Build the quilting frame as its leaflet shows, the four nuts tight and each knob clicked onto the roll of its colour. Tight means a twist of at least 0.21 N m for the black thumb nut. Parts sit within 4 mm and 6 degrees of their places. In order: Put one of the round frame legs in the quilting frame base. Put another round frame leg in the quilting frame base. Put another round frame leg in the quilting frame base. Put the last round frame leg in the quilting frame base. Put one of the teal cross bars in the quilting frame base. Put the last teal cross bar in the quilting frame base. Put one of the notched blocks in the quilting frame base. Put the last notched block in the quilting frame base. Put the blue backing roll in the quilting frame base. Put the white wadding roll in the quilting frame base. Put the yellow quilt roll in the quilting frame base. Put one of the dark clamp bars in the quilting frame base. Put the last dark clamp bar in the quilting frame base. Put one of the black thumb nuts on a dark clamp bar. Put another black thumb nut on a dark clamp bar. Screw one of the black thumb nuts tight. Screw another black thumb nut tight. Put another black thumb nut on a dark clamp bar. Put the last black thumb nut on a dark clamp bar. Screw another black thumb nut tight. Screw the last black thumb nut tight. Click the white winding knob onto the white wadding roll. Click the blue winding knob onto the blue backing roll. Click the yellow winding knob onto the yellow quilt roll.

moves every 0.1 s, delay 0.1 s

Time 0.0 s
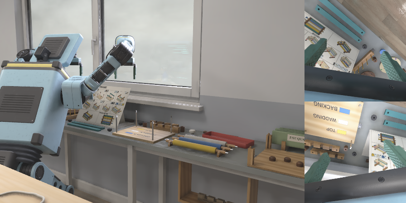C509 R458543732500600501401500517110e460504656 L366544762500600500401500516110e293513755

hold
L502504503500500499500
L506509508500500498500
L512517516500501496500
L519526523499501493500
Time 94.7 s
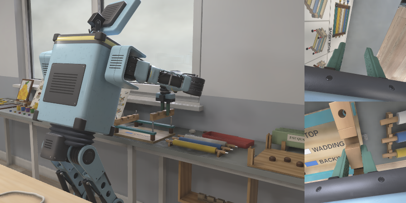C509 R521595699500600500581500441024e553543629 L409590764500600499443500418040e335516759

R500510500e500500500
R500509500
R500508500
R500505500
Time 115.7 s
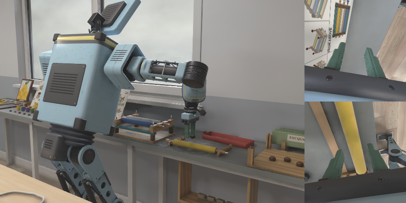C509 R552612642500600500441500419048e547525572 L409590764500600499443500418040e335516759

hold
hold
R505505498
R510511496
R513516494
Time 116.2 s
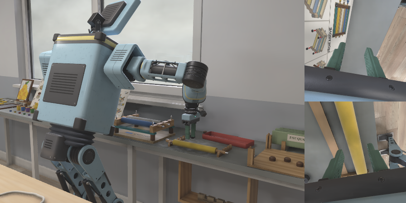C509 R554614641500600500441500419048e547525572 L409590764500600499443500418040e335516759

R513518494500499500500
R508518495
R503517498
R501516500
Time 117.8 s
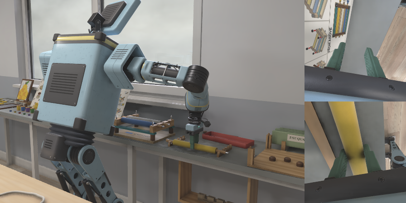C509 R558625639500600500442500419033e548529575 L409590764500600499443500418040e335516759

R500468500
R499458500
R496450505
R491448513
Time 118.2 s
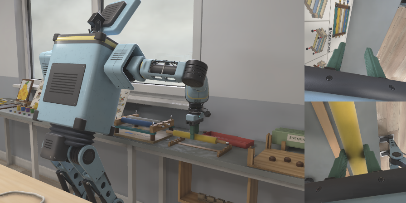C509 R558610639501600500442501419033e546523571 L409590764500600500443500418040e335516759

R482460527
R473476540
R468490547e518527540
R467497549e518526549
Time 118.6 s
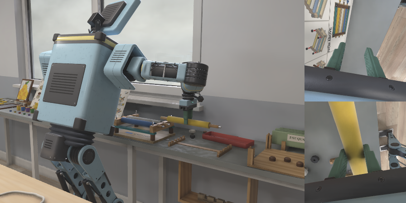C509 R546595655500600500442500419033e550528579 L409590764500600500443500418040e335516759

R466499550500500500500e516525554
R465500550
R466500550
R466499549
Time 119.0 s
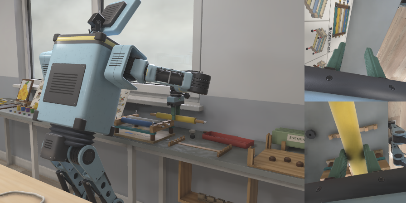C509 R531595677500600500442500419033e556539605 L409590764500600500443500418040e335516759

R466499549
R466500549
R466500549e487510560
R466499549e483506559
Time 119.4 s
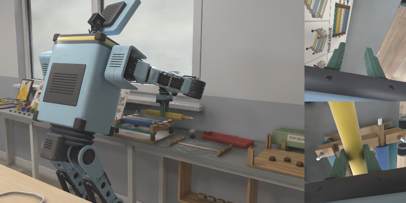C509 R516595699500600499441500419033e552546632 L409590764500600500443500418040e335516759

R465499549e479505557
R466501548
R471504543
R476508535
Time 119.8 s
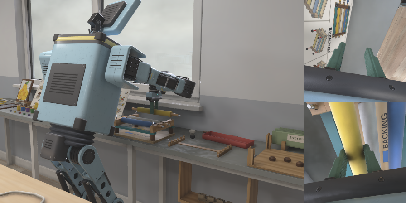C509 R501595720500600499441499419033e541548655 L409590764500600499443500418040e335516759

R485511521
R494512510
R499508503
hold
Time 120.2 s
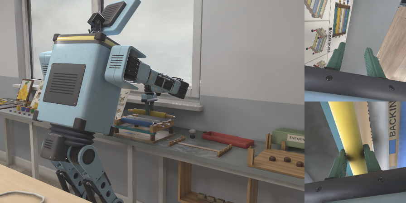C509 R497600726500600500442500419033e537550660 L409590764500600499443500418040e335516759

hold
hold
R500503499
R500506499500501499500
R500508500
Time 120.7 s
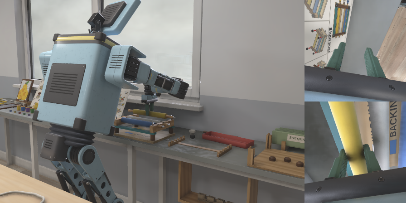C509 R497601726500600500441500419033e537551660 L409590764500600499443500418040e335516759

R499509500
R499510500
R500508500
R501504500
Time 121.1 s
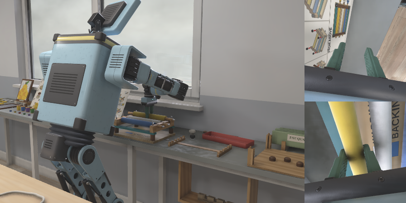C509 R497605726501600500441500419033e536553660 L409590764500600499443500418040e335516759

hold
R500500500
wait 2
R499503500
R499505500499499501500
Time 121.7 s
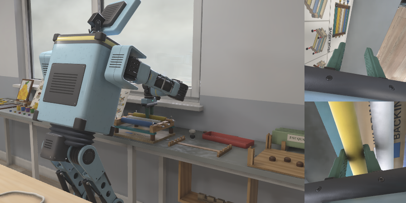C509 R497606726501600500441500419033e536553660 L409590764500600499443500418040e335516759

R500506499
R500506500500500500512
R500504500
hold
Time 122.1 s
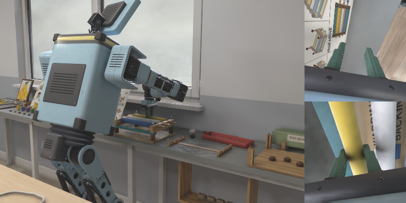C509 R497609726500600499441499419045e535554660 L409590764500600499443500418040e335516759

hold
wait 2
R500494500
R500486500
R500475500
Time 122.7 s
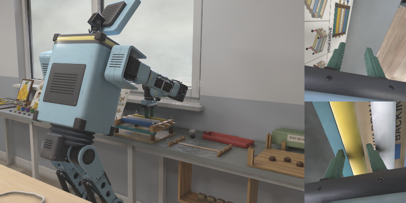C509 R497607726500600499442499419045e535554660 L409590764500600499443500418040e335516759

R500468500
R500466500e505482504
R500468500e505482504
R501476500
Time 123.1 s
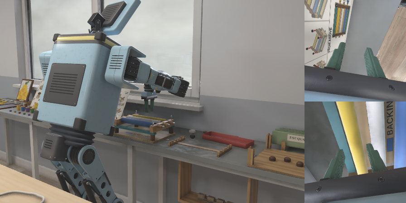C509 R497591726500600500442500419045e538546662 L409590764500600499443500418040e335516759

R500485500
R500492500
hold
hold
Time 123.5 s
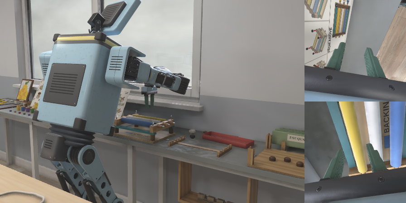C509 R497587726500600499441499419045e538544662 L409590764500600499443500418040e335516759

hold
B500498500
B501495500
B501491500
B501487499
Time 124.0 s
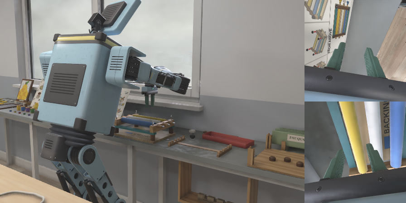C509 R498587725500600499442499419045e539544662 L410590763500600499443500418040e336516759

B502483499
B502479499
B502476499
B503474498
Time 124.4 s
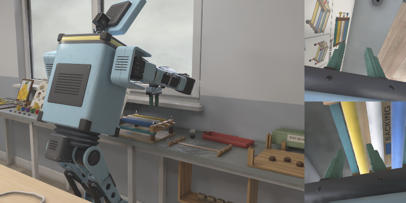C509 R507587720500600499441499419045e548544657 L419590759500600499442500418040e345516754

B503471498
B503469498
B503467499
B504465498
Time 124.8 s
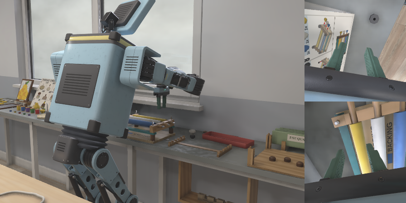C509 R519587713500600499441499419045e560544649 L432590752500600499442500419040e358516748

B504464498
B504463498
B504462498
B504462498
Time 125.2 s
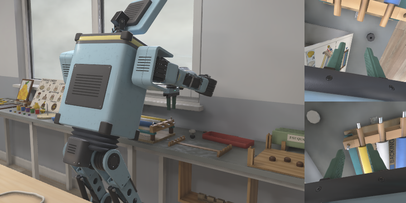C509 R534587705500600499440499420045e574544641 L447590744500600499441500419040e373516741

B504462498
B504463498
B503464498
B503465498
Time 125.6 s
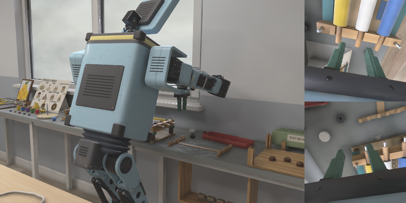C509 R549587696500600499440499420045e589544632 L463590736500600499441500419040e388516733

B503467498
B503470499
B503472499
R499500500 B503474499
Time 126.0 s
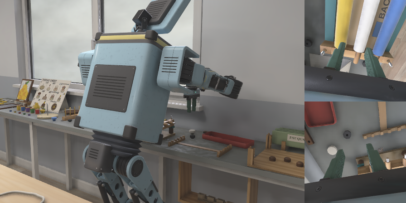C509 R562587689500600499439499420045e601544624 L475590729500600500441500420040e401516727

B503477498
B502481499
B501485499
B501488499
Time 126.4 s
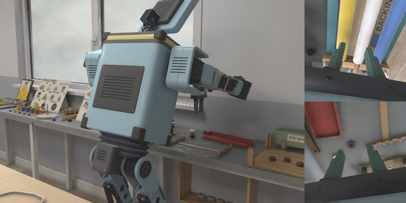C509 R570587684500600499439499421045e609544619 L484590725500600500440500420040e409516723

B501492499
B501495500
hold
hold
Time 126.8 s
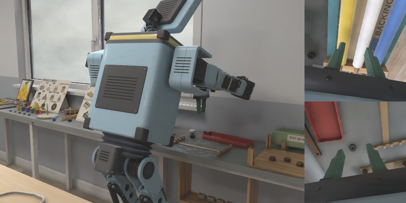C509 R572587683500600499439499421045e611544618 L486590724500600500440500420040e411516722

hold
hold
hold
R506506505502505501460 L494500505
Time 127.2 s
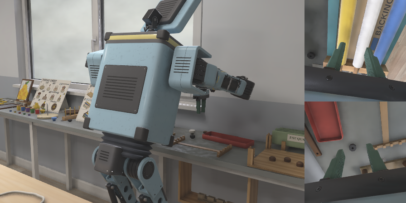C509 R572587683500600499439499421045e611544618 L486590724500600499440500420040e411516722

R512512512505510502460 L486500511
R520521520509517504460 L478500516
R528527527513523505500 L474500519
R535533532515528506500 L477500517
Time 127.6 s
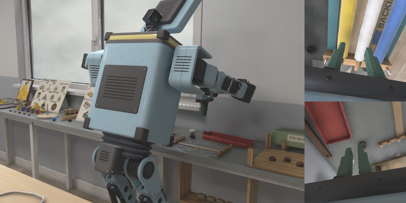C509 R580596691496599512421504438000e612550614 L477590730501600499440500420040e403517718

R539536536516531506500 L484500511
R541538537517532506500 L493500506
R540537537517532506500 L498500502
R537533533517532506500e489520498
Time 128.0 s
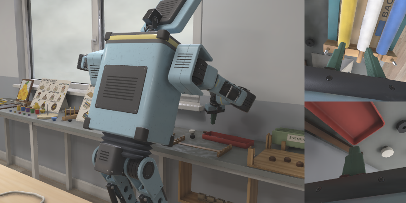C509 R598612707498593537402505483000e609560611 L473590733501600499440500420040e400518716

R532528528516529506500e489517500
R522522519510518504500
R511516510
R505508505
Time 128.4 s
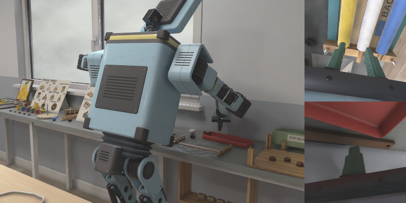C509 R608621715505587549401499511000e605564611 L473590733500600500440500420040e400518716

R501503502501500499500
R500500500
hold
hold
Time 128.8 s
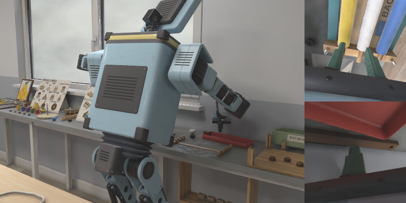C509 R608623716506587550401500511000e604565612 L473590733500600500440500420040e400518716

R501502501
R501504501
R500505501
R500506500
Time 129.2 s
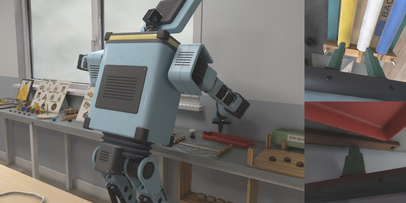C509 R608624716506586550401500511000e604566613 L473590733500600499440500420040e400518716

R500506500
R500506500
R500500500
hold
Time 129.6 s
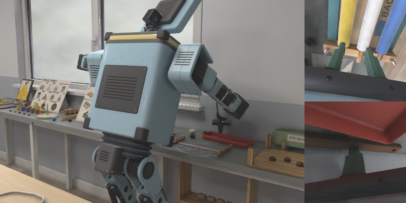C509 R608625716506586550401500511000e603566613 L473590733500600500440500420040e400518716

hold
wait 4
R499501501
R500502500
R504502495
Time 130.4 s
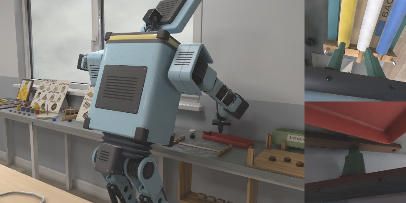C509 R608625716506586550401500511000e603566613 L473590733500600500440500420040e400518716

R509502490
R512502487
R513502487
R513502487
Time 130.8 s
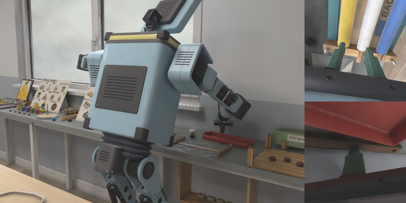C509 R612625712506586550401500511000e606566608 L473590733500600499440500420040e400518716

R513502487
R514502487
R513502487
R513502486
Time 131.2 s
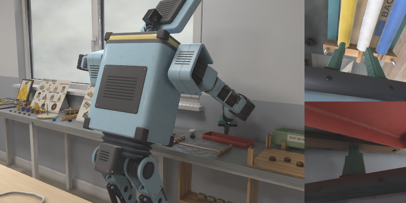C509 R617625708506586550401500511000e608566604 L473590733500600499440500420040e400518716

R513502486
R513502486
R513502487
R513502487
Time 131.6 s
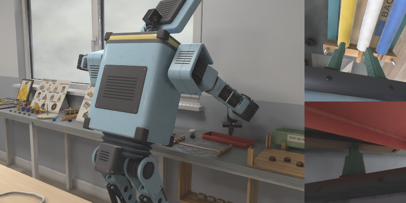C509 R623625702506586550401500511000e611566598 L473590733500600499440500420040e400518716

R513503487
R513503486
R513503486
R514503486
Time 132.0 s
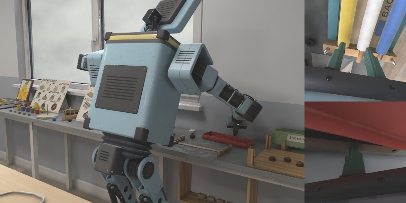C509 R628625696506586550401500511000e614565593 L473590733500600499440500420040e400518716

R513503486
R513503486
R513503486e506495490
R514503486
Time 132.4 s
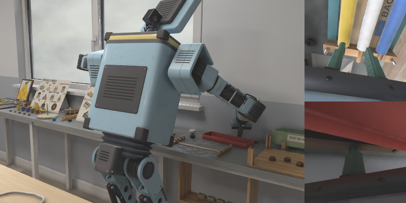C509 R633625691506586551401500511000e616564588 L473590733500600499440500420040e400518716

R513503486
R512503487
R510502489
R507498492
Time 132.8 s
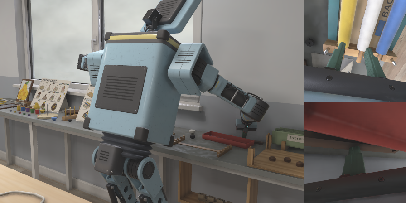C509 R638625686506586550401500511000e617563584 L473590733500600499440500420040e400518716

R503493497
R501493500
hold
hold
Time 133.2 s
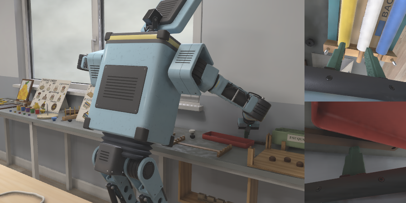C509 R639623684506586550401501511000e618562583 L473590733500600500440500420040e400518716

hold
R502492497500500501534
R504483495
R506476493
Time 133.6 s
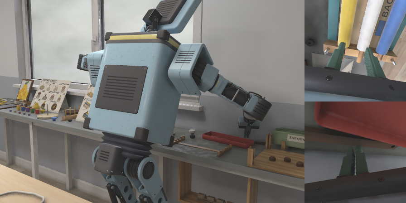C509 R640621684505586550401500511012e618561583 L473590733500600499440500420040e400518716

R507474491499499499500
R509475489498496499500
R509481488496491498500
R510493488490479494500
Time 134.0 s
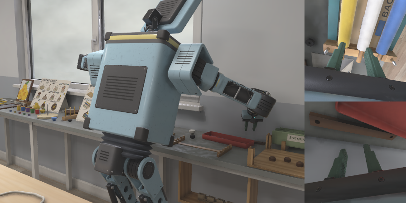C509 R644609679504588548400502504034e622555578 L473590733500600499440500420040e400518716

R512503486484467491500
R513507487481461490500
R513509489481459489500
R511516494482462489500
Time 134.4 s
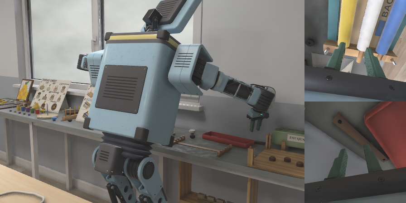C509 R649612673498597523415511449034e622551589 L473590733500600500440500420040e400518716

R510523498484467490500
R506523500489476493500
R502518500493486496500
R501509499
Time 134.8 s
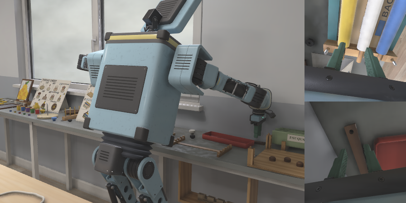C509 R652621673503600506440506420034e618551601 L473590733500600499440500420040e400518716

hold
R500501500
R499501501
hold
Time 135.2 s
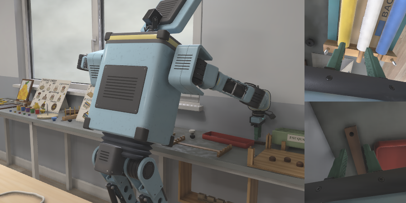C509 R652622672504600505441506420034e618551601 L473590733500600500440500420040e400518716

hold
R496502503
R491504507500499500500
R486506511500499499500e497500507
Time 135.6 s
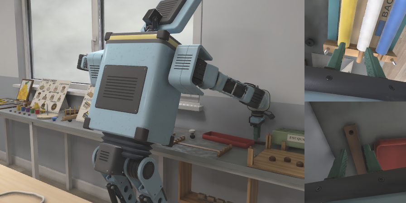C509 R650623674503600506441507419034e617552602 L473590733500600500440500420040e400518716

R484506512
R487505511
R491505507
R496502504
